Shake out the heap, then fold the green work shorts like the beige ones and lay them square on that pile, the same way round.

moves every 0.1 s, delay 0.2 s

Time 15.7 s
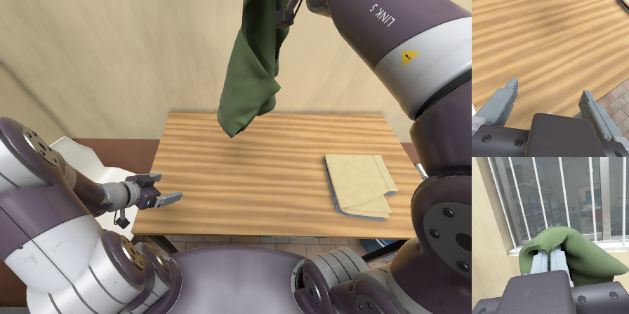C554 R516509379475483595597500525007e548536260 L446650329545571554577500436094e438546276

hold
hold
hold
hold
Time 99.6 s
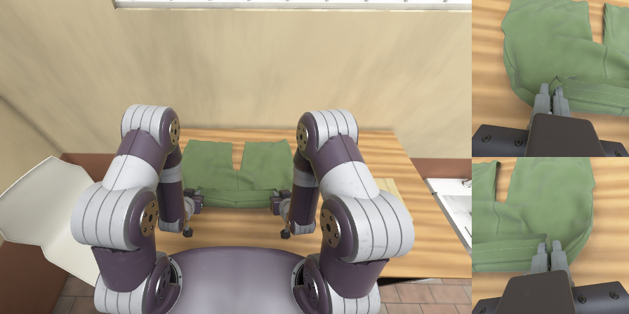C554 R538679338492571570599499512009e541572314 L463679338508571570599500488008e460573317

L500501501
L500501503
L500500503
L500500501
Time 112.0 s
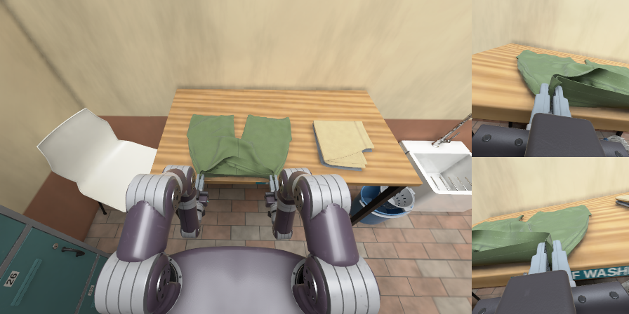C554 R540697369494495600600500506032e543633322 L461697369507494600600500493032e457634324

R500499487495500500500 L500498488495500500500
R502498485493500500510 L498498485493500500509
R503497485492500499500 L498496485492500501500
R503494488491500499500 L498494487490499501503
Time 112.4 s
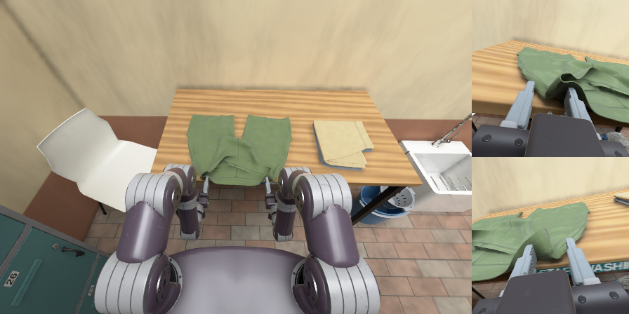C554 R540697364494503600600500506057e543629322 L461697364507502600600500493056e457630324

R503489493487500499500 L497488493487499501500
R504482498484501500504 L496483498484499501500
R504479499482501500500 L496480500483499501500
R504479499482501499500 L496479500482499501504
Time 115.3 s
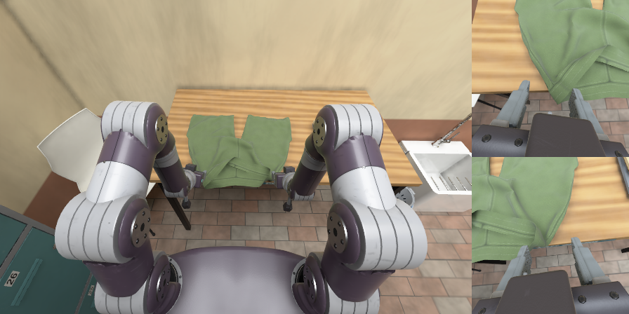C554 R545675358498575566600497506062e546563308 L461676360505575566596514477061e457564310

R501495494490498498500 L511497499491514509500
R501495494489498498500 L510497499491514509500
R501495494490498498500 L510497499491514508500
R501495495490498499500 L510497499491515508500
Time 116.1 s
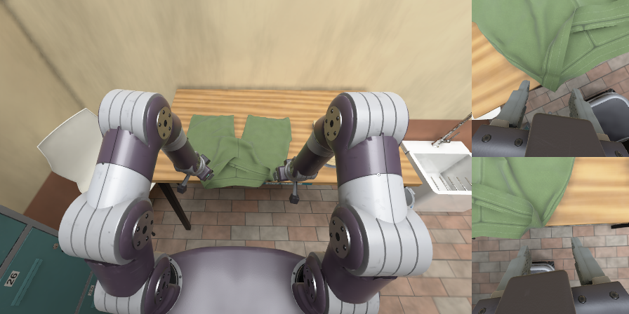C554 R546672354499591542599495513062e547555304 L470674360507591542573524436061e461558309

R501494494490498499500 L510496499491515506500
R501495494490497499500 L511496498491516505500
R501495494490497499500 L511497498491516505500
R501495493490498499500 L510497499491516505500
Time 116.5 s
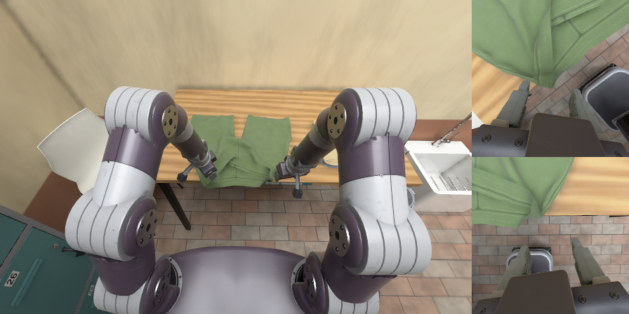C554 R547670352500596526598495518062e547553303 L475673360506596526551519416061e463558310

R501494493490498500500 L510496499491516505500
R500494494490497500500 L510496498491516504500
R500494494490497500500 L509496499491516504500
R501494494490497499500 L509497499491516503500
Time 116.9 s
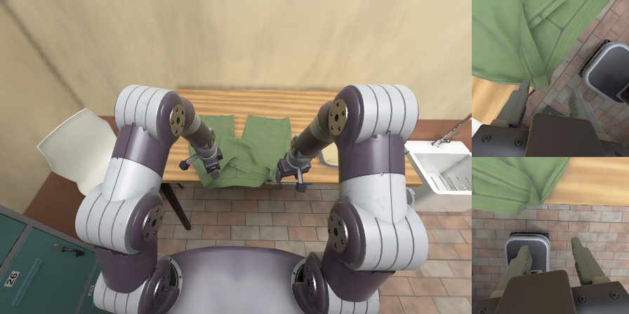C554 R547668349500599514598497522062e547552304 L479672360503599514532512406061e466560312

R501495495492498500500 L507497499493513503500
R500497496494499500500 L505497499495509502500
R500498497
L501499499
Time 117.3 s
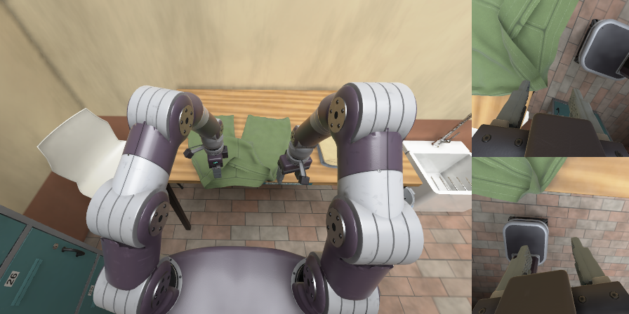C554 R547666347500600500597500526062e547553305 L482671359500600501510501401061e469562314

L500500498500500500500
hold
L500499499
hold
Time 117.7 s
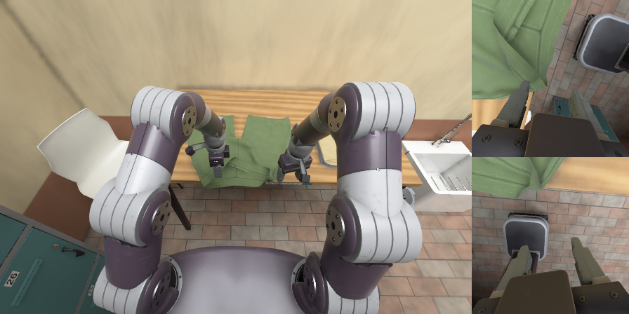C554 R548666347500600500597500526062e547553306 L482671359500600500509500400061e469562315

R499499499
hold
R499500499
hold
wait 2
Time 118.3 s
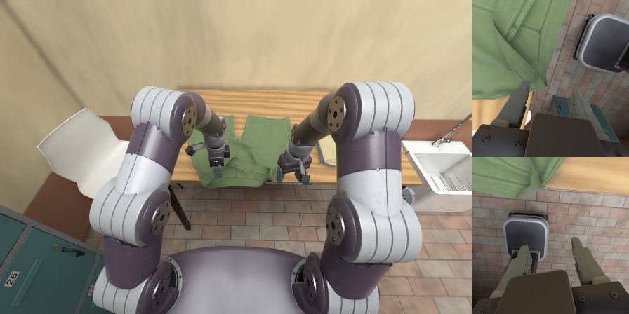C554 R547666347500600500597500526062e547553306 L483671359500600500509500400061e469562315

B504500500
B514500500
B529500500
B542500500
B550500500
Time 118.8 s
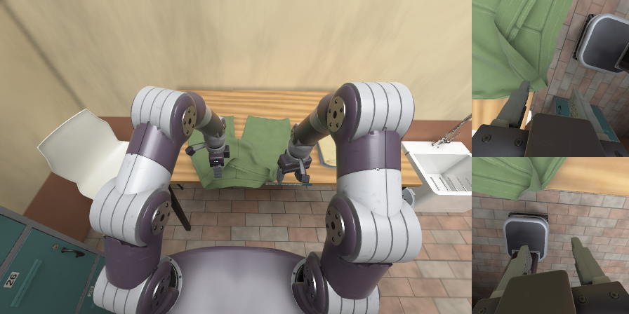C553 R547666348500600500597500526062e547553310 L483670361500600501509501400061e469562319

B552500501
B548500501
B538500500
B523500500
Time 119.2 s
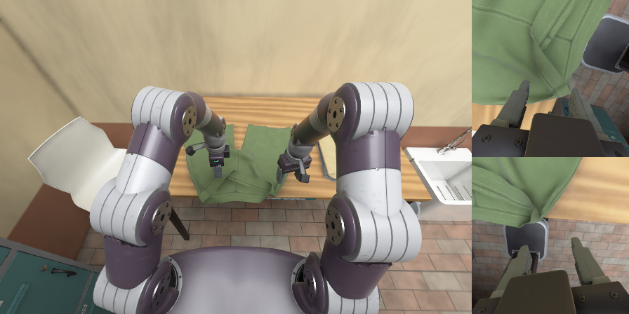C554 R547667347500600499597500526062e547553307 L482671359500600500509500400061e469562316

hold
hold
hold
hold
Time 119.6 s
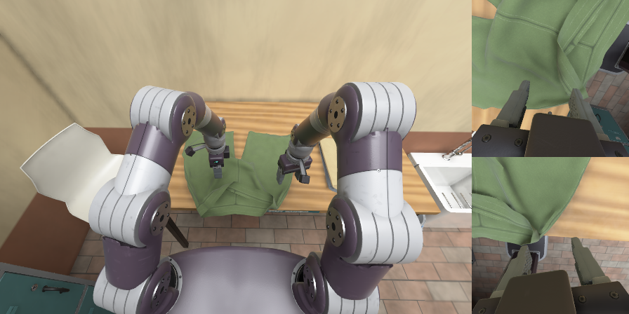C554 R547666346500600499597500526062e547552303 L483671358500600500509500400061e469562312

hold
hold
hold
hold
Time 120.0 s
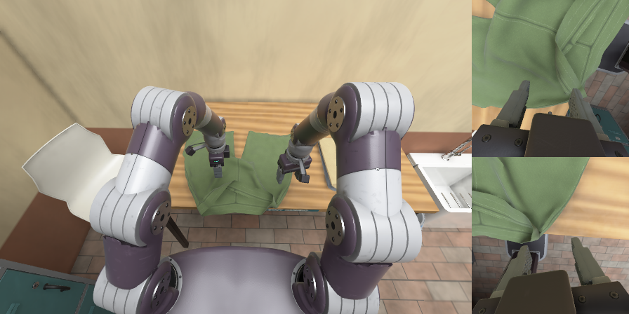C554 R547666347500600499597500526062e547553306 L483671359500600500509500400061e469562314

hold
hold
L506506500500502500500
L513513499500505500495
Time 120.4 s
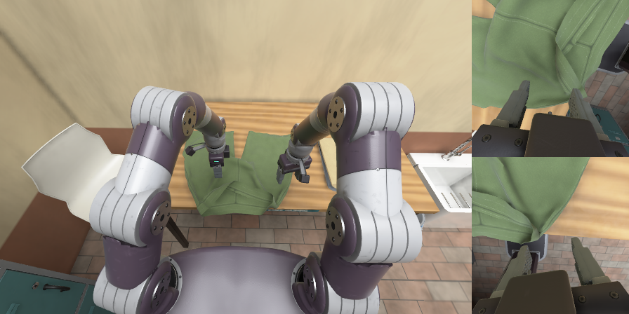C554 R547666347500600500597500526062e547553306 L483671359500600500509500400061e469562315

L521520498500508500500
L526524498500510500497
L528527498500511499500
L527529498501511499500
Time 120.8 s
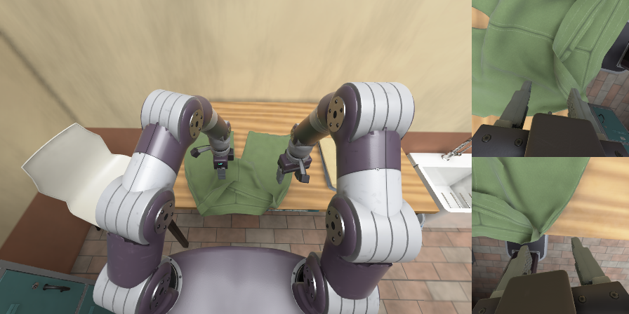C554 R547666347500600500597500526062e547553306 L489677359499600500501500400053e475568318

L520529499501508499500
L513527499500505499500
L507526499
L503524499
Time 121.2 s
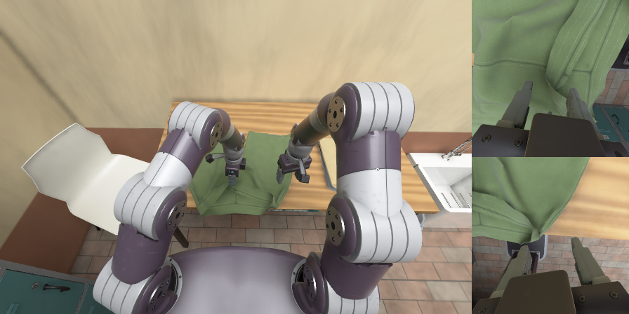C554 R547666347500600500597500526062e547553306 L499691359500600499487499401053e481578321

L501520499501500500500
L501514499
L500507499
hold
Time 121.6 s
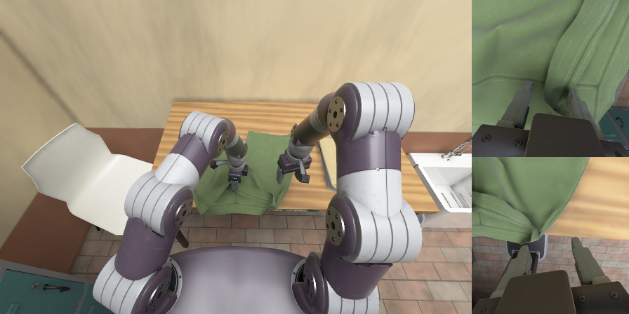C554 R547666347500600500597500526062e547553306 L500699359500600500486500401053e483585323

hold
L500499499
hold
L500499499500500500486
hold
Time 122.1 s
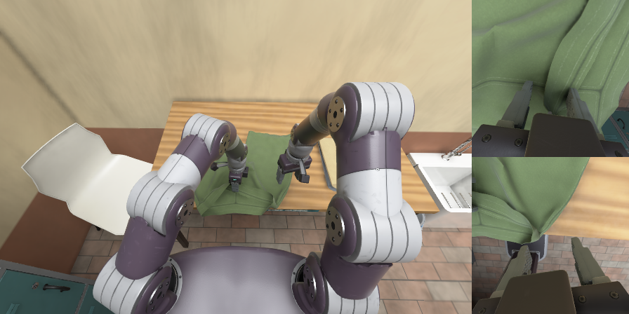C554 R547666347500600500597500526062e547553306 L500700359500600500486500401053e483586324

hold
hold
L499499499500500500487
hold
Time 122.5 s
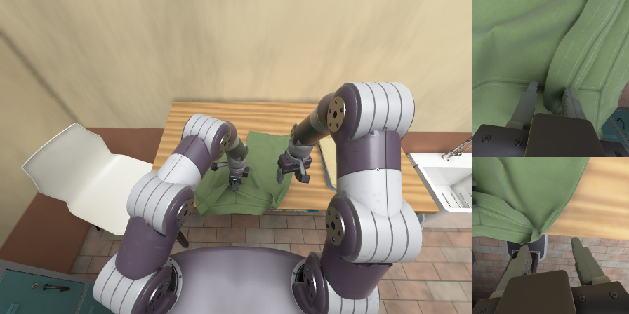C554 R547666347500600500597500526062e547553306 L501700359500600500486500401039e483586324

hold
hold
L500500499500500500487
hold
hold
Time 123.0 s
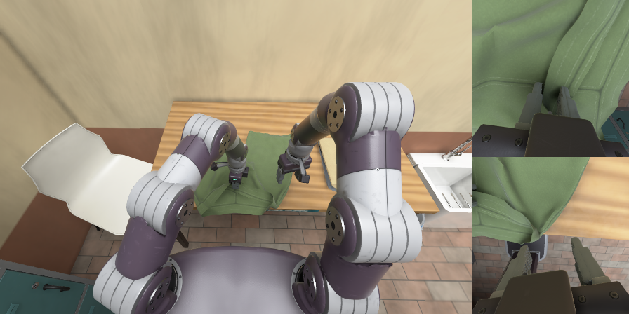C554 R547666347500600500597500526062e547553306 L500700359500600500486500401013e483586324

hold
L499499499501500500494
L499499499501500500494
L499499499500500500495
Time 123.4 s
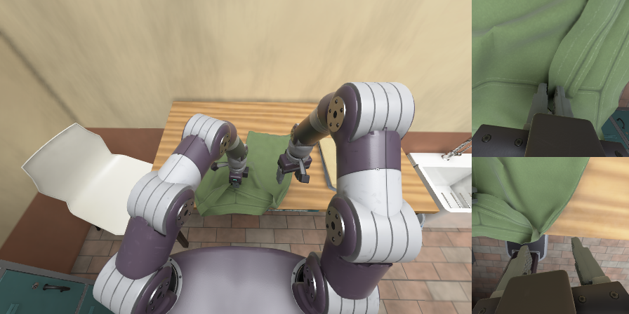C554 R547666347500600500597500526062e547553306 L501700359500600500486500401004e483586324

hold
hold
hold
hold
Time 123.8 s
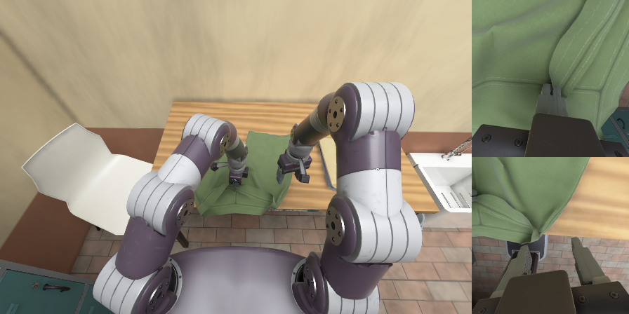C554 R547666347500600500597500526062e547553306 L500700359500600500486500401002e483586324

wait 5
L499499500
hold
hold
hold
L500496496501499499500
L499492492503498498500
L499488487504497497500
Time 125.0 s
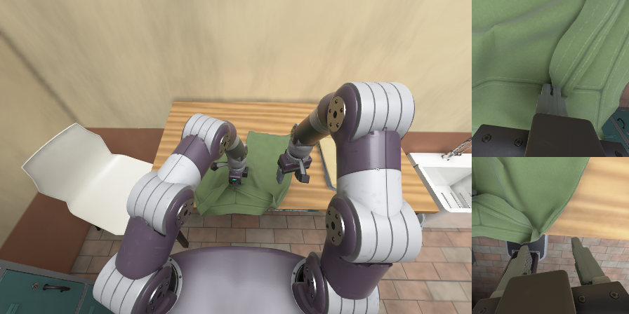C554 R547666347500600500597500526062e547553306 L500700359500600500487500401002e483585323

L499485483505496497500
L499483481505495497500
L499483482505495496500
L499488482506496496500
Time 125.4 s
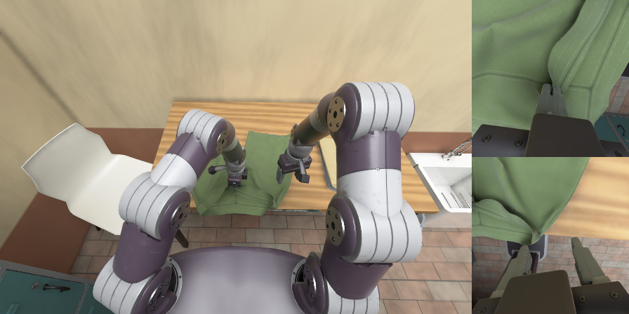C554 R547666347500600500597500526062e547553306 L500695353504600507492507401002e482576318

L500494480506497496500
Re500500502 L501500480507498495500e498496483
L501504480507498494500
L501506480507499494500
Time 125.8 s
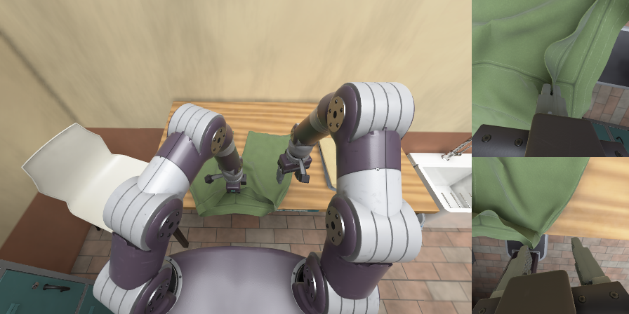C554 R547666347500600500597500526062e547553306 L500691346509598516498516401002e481571312

L501505480507499494500
L501505481506499494500
L499505483506499495500
L499505486506500496500
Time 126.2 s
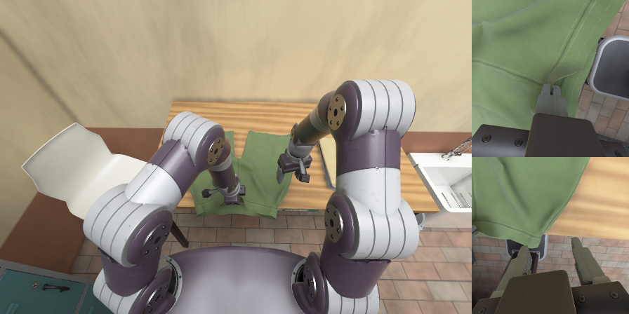C554 R547666347500600500597500526062e547552306 L500694337517595527502527404002e481572307

L500505486505500496500
L501504487504500496500
L501503490503500497500
hold
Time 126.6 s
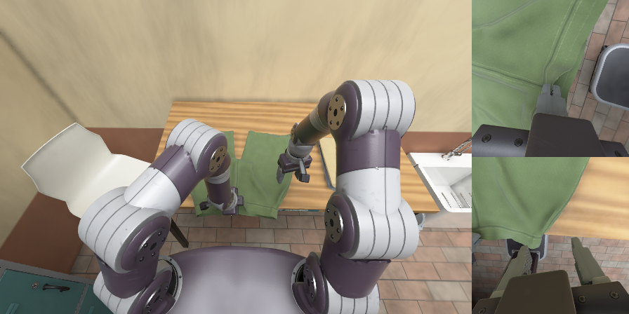C554 R547666347500600500597500526062e547552306 L500696332522592534504534406002e483574305

hold
L499499499
hold
hold
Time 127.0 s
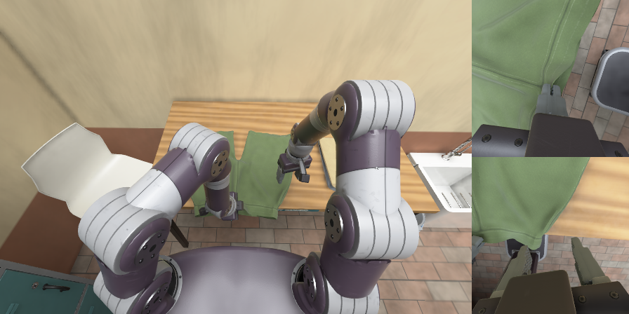C554 R547666347500600500597500526062e547552306 L501696331524591535504535407002e483575305

hold
L500499499500500500512
hold
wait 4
R500499501 L499498497500500500521
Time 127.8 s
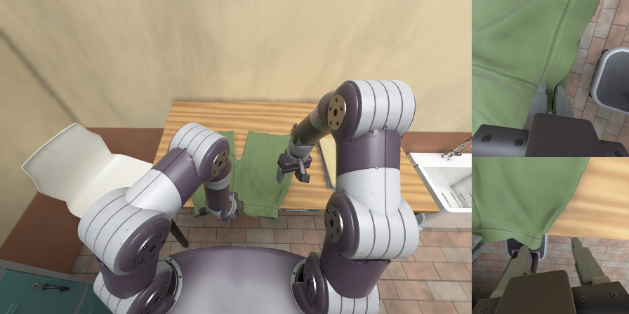C554 R547666347500600500597500526062e547552306 L501696331524591535504535407014e483575305

R500499504501502500500 L499495491499500500500
R502498512503506500500 L500491487496499501510
R504497525505511500500 L503487487492498503500
R506496535506514500500 L505484488489496504500
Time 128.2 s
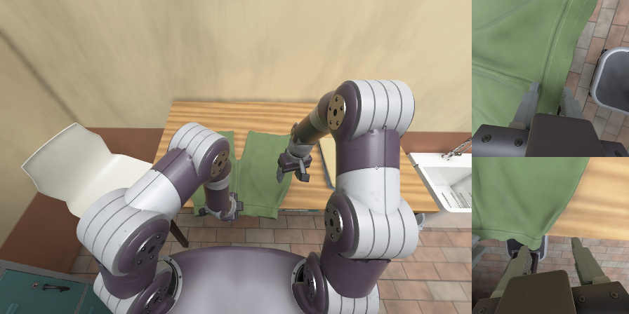C554 R547666349500600500597500524062e547553307 L501695328523591534504534406045e483573303

R507496540507516501500 L505483489488495505500
R507496539507516501500 L505483491489493505507
R507496535507515501500 L505483493490490504500
R506497531506513501500e502506506 L505482495492487502508e506483501
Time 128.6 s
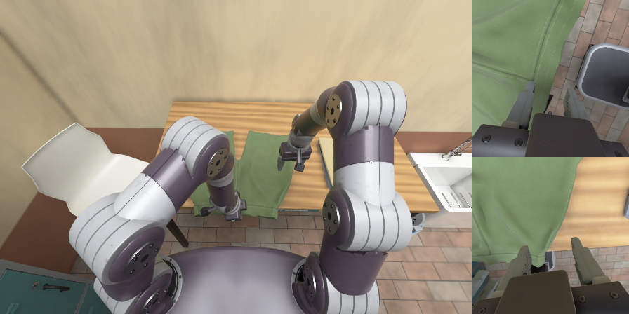C554 R550664365500600510600500500062e549557312 L503688323515597520510519402052e483565299

R505497528506511501500 L505482496493485501500
R504497526505510501500 L505484497494484501503
R504497525505510501500 L504484499494483501500
R504496525505510501500 L504483499495482502500
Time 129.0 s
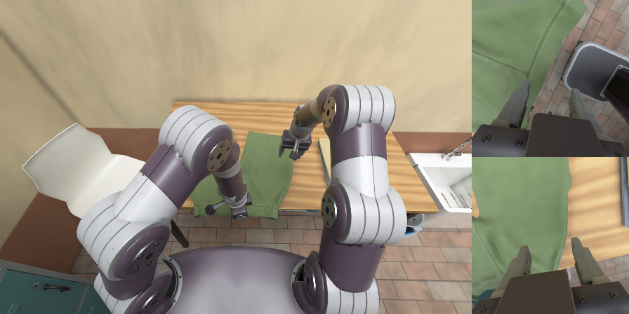C554 R553664378500599517599502483062e550562316 L505682322510599512530509405063e485559299

R504497524505510501500 L504483499495482502500
R505497524505510502500 L504483499496483502500
R505497525506510502500 L504483499496483502500
R504497525505510502500 L503483499496482502500
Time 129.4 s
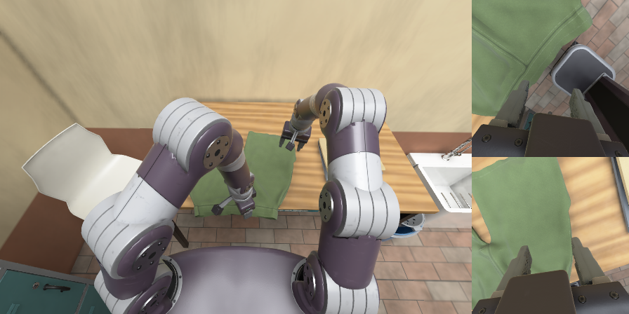C554 R554663387501598522596505471062e551566320 L506676322506600507550504414063e484555296

R504497525505509502500 L503483499495482502500
R503497522505508501500 L503485499496484502500
R503497517504507501500 L503488499497488502500
R501497510503504501500 L501492498498493501500
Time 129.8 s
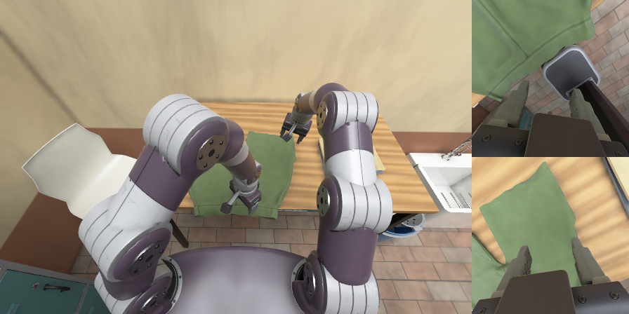C554 R557663399502596529590511457062e552570324 L508668322501600502572500431063e483552293

R500498504
L500499499500499500500
hold
hold
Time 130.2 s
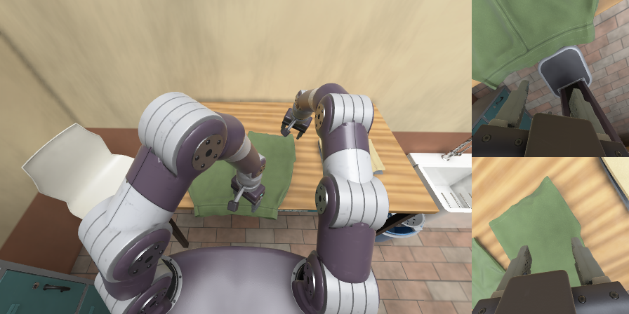C554 R557662402502595531588513454062e552572325 L509666322500600500577500436063e483551293

L499499499 B501500502
B504498510
B508495522
B512493535
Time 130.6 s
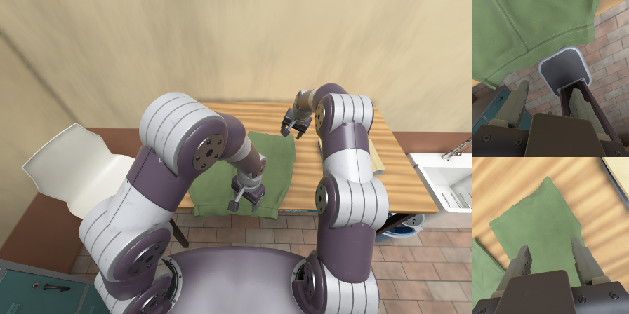C554 R557662402502595531588513454062e552572325 L509666322500600500577500436063e483551294

B516491547
B519489557
B522487565
B525487572
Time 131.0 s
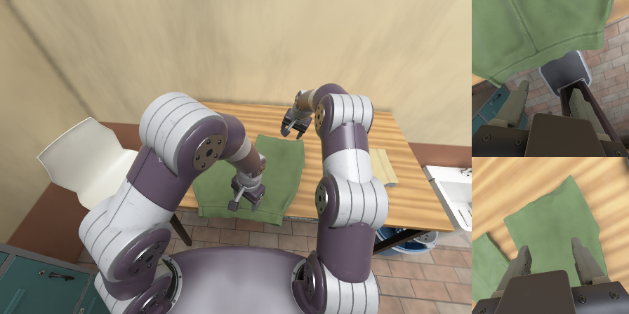C554 R557662402502595531588513454062e550572328 L509666322500600500577500436063e482551294

B527486577
B528485580
B528485580
L499499499 B527486577
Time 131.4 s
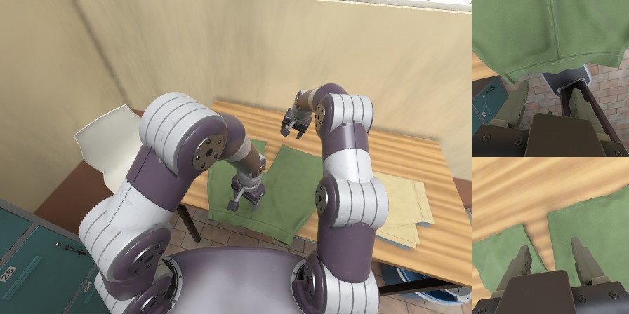C554 R557662402502595531588513454062e552572325 L509666322500600500577500436063e483551293

B526486574
B523487567
B521489559
B517491549
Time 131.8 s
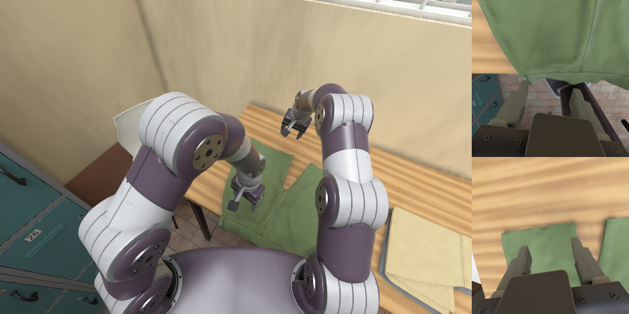C554 R557662402502595531588513454062e550571327 L509666322500600500577500436063e482551293

B513493538
B509495526
B505497513
hold
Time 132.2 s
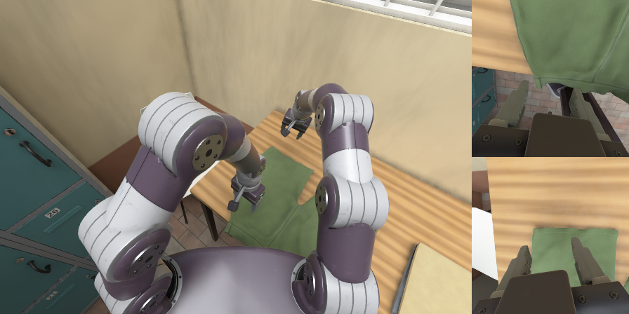C554 R557662402502595531588513454062e552571324 L509666321500600500577500436063e483551292

hold
hold
hold
hold
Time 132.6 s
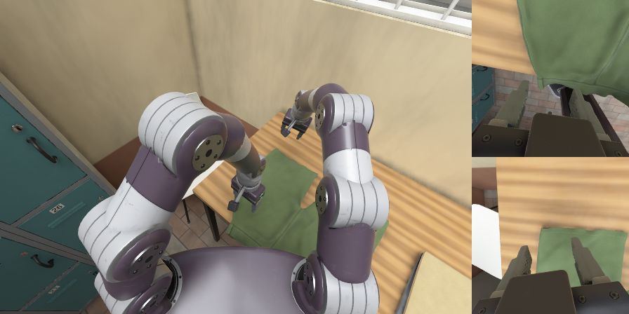C554 R557662402502595531588513454062e552571325 L509666322500600500577500436063e483551293

R496508502500502498500 L496507499500499499497
R493517505500504495495 L492515498499497498494
R489527509500507492500 L487524497498496498500
R486532512500508490496 L485529498498495497495
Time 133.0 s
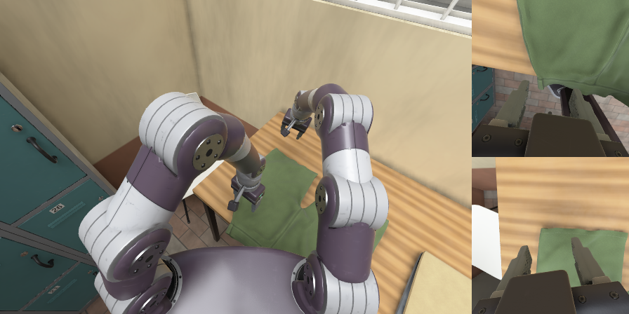C554 R556665403504595531587511453060e550575327 L508668322501600500578499437057e483553295

R485537513501509489500 L484533497498494497500
R485537513501509490500 L484533497498494497500
R487536510501508491500 L486532497499495497500
R490534507501506493500 L490531498499496498500
